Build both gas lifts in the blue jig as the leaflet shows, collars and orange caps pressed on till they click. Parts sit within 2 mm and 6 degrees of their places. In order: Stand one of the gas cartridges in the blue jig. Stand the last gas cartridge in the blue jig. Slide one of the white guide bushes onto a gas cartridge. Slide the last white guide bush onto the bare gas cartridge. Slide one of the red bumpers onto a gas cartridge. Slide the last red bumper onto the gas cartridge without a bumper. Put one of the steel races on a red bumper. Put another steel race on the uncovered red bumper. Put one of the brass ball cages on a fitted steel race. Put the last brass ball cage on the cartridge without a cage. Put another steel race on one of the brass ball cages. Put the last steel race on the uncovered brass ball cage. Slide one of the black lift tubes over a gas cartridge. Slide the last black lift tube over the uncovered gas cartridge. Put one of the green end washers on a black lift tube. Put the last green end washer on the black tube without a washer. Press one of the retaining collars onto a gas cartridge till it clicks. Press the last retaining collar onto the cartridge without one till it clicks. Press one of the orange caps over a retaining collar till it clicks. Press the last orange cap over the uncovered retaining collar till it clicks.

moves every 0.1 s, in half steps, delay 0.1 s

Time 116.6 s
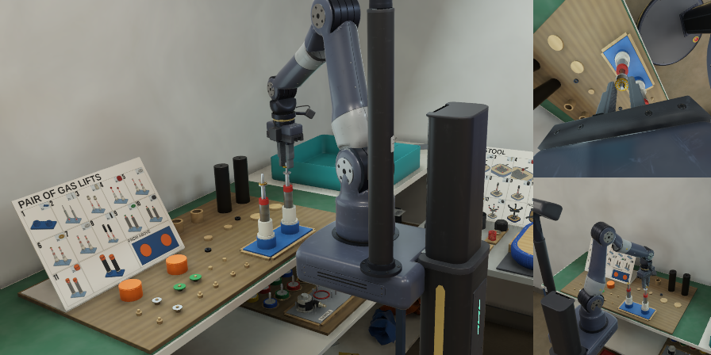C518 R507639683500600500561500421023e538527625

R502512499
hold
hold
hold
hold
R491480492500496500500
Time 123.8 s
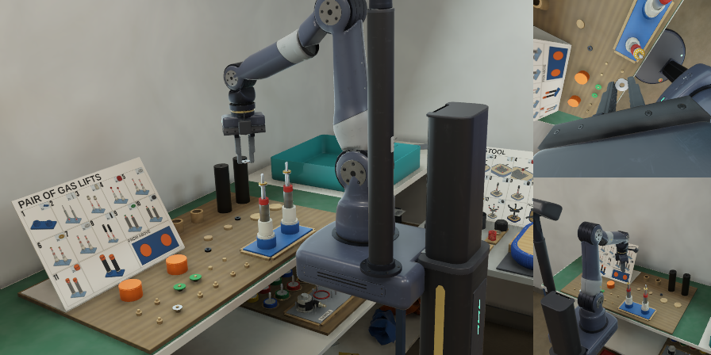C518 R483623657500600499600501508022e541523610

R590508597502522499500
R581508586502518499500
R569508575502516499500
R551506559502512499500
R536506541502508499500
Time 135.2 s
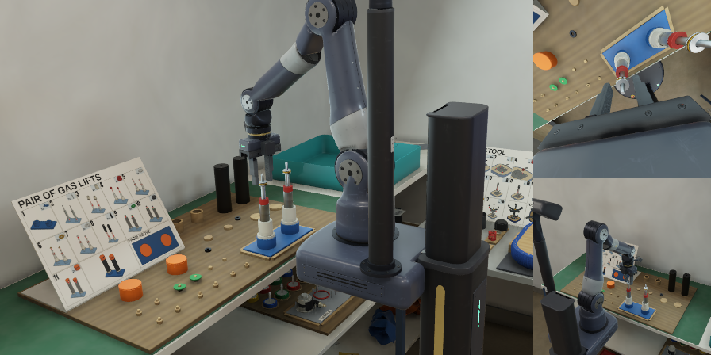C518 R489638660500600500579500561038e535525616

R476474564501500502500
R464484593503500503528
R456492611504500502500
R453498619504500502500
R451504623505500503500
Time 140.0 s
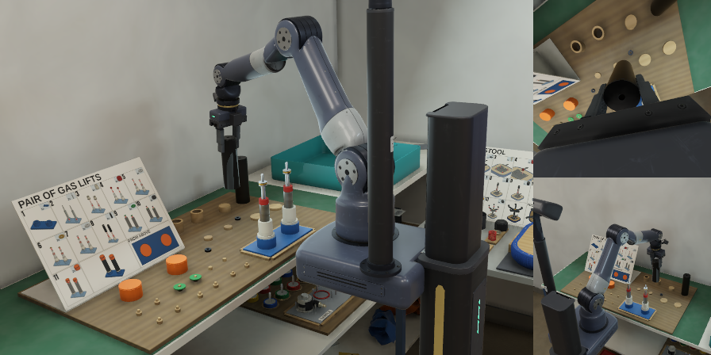C518 R466625704493599508572500570049e520536638

R542422399499488498500
R543424398499490498500
R542426399499490498500
R542430399498488501500
R540440406498490501500
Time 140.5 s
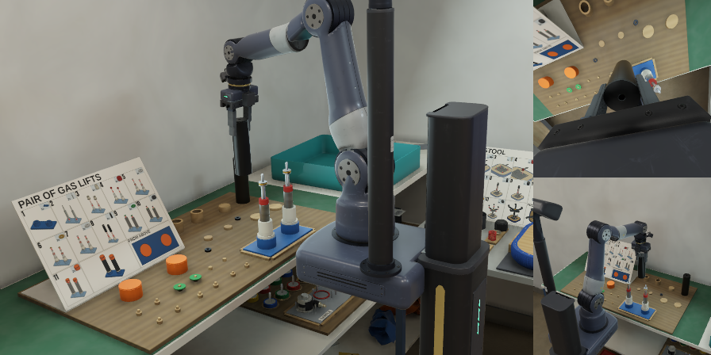C518 R477606677492599507564500577049e538524614

R538454419500492500500
R529472440500494500500
R520486462
R511494482
hold
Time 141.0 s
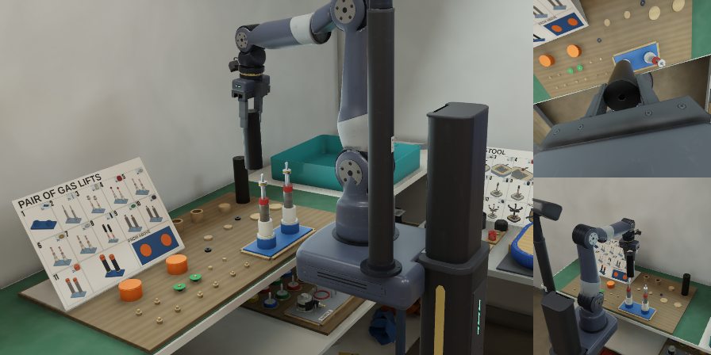C518 R484599663492599506561500579049e549522603

hold
R500498500
R503498497
R516500488
R530504479
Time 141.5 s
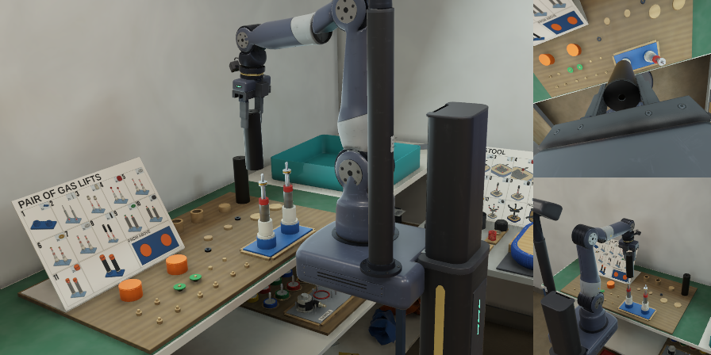C518 R485600662492599506561500579049e550522602

R527518482
R515538490
R506564498
R501582502
R501590502
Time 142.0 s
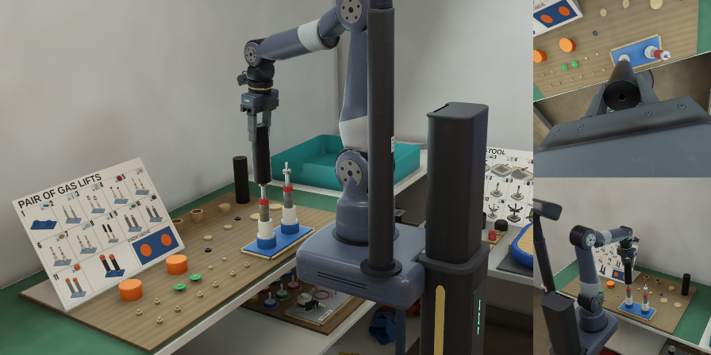C518 R489613659492599506561500579049e550522602

R501588502498500501500
R504582505494500502500
R507572508493500504500
R508554506495500504500
R507536505497500503500
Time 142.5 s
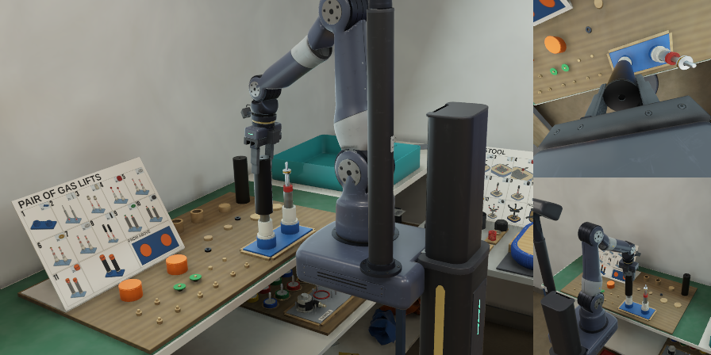C518 R489634661489599502561505579049e542523611

R504520502
R501512502
R499504496
R496500493
R496500493
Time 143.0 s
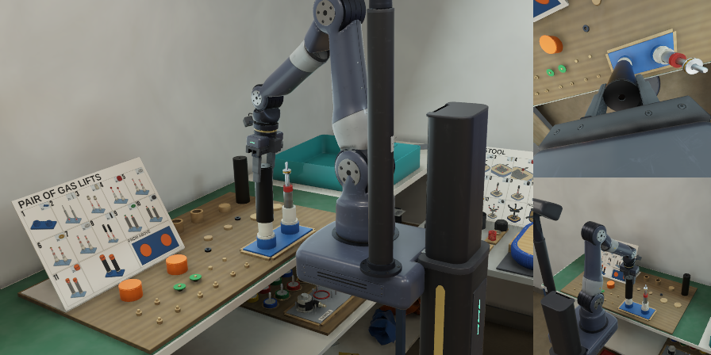C518 R489638660489599502561505579049e540524613

R495500494
R495502494502500499500
R498506494506500498500
R499514496
R500520500500500500500
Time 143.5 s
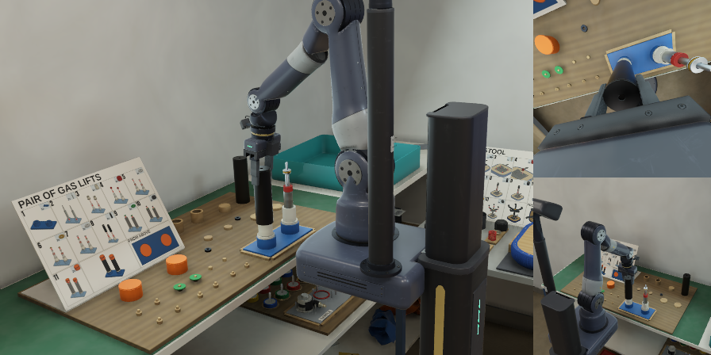C518 R488640659491599506561500579049e538524613

R500520500
R502516499
R502508499
hold
hold
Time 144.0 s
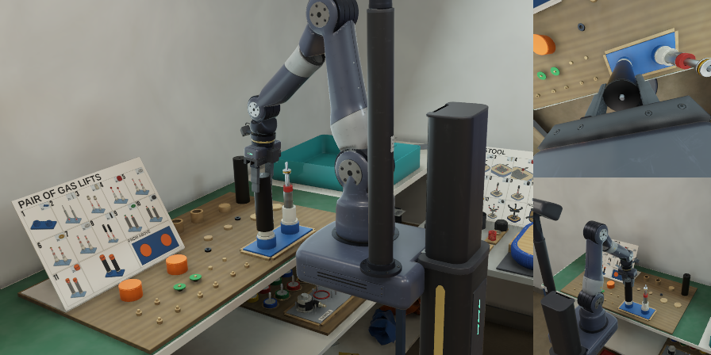C518 R488644659492600506561500579049e536525615

hold
R503506500
R503514500
R504516499
R503514500500500500515
hold
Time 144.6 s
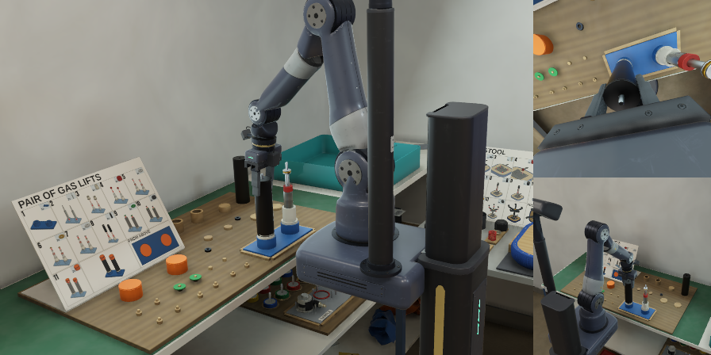C518 R489648659492599506561501579049e534525617

hold
hold
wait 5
R501502502
hold
hold
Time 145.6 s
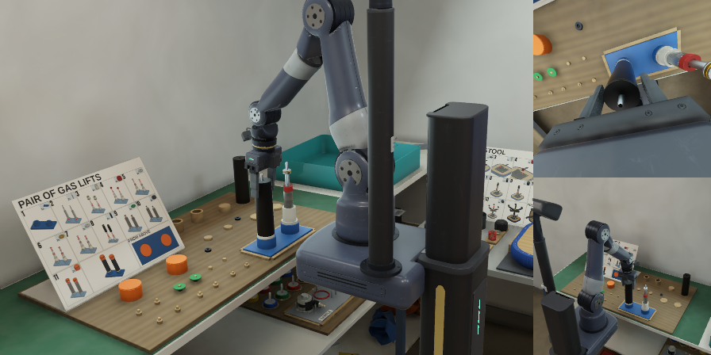C518 R489648659492599506561501579064e534526618

hold
R503470497
R507440496
R507426496501502502500
R504430502500504500503
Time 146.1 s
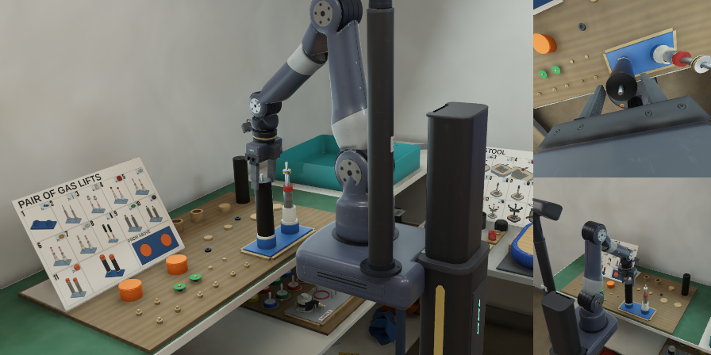C518 R490638659491599506561501579064e541523611

R498442528500508500500
R490456562501512502500
R482470595503516503500
R478480618504518502500
R476488630504518502500
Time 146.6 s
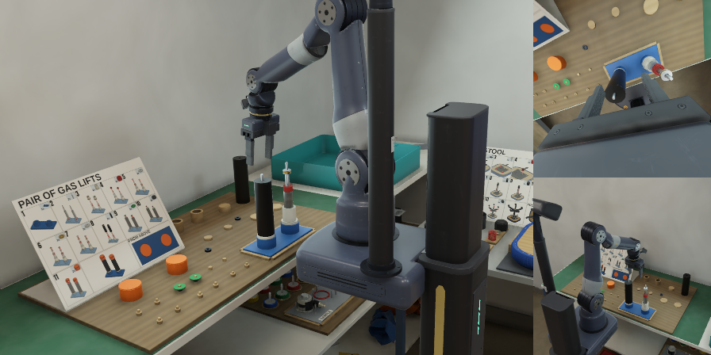C518 R486627677491599508570501571067e538525617

R476492633504516502500
R477494629503516503500
R477496632503516503500
R477500632504516502500
R477504629504516502500
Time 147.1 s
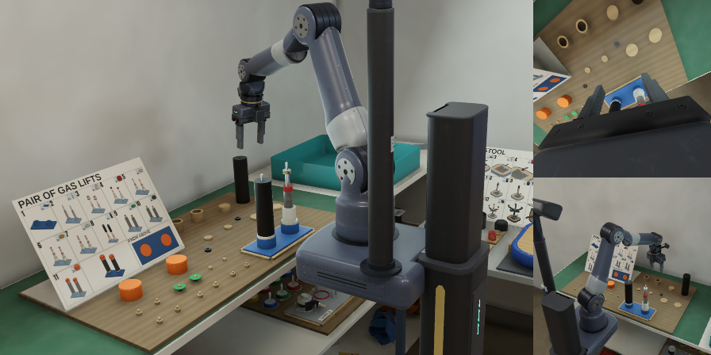C518 R480626713491599512580501560067e527535640

R476508630504516502500
R476512630505518503500
R476522627505518503500
R479534622504518502500
R481550602504516502500
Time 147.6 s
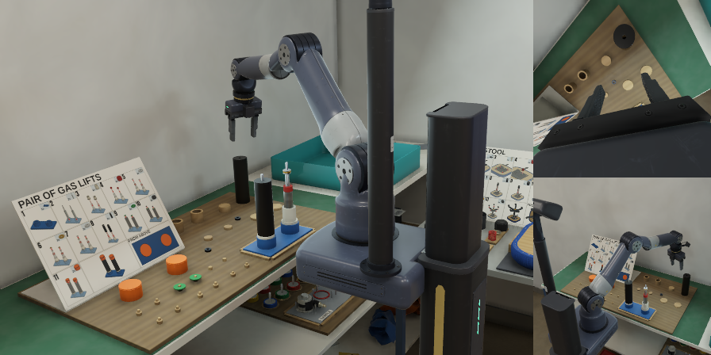C518 R473631748491598516589500546067e517558664

R485558577506514500500
R491554545504510502500
R496542517504506502500
R498522504
hold
